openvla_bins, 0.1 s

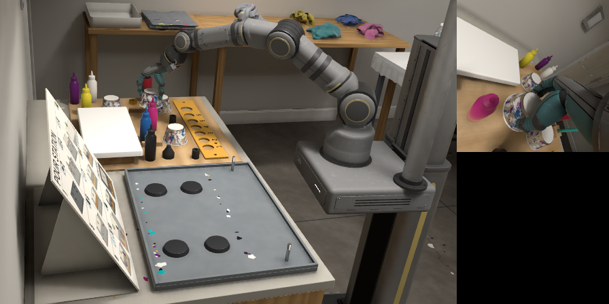R -243 -182 1723, -10 89 45, -92 -25 29, 50, tips 13 7 104, 18 70 105, 3 70 105. Base. Camera 741, 10 -89 -45

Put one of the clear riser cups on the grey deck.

132 118 115 128 125 125 113 128 128 128 128 128 128 128 128 128 128 128 128
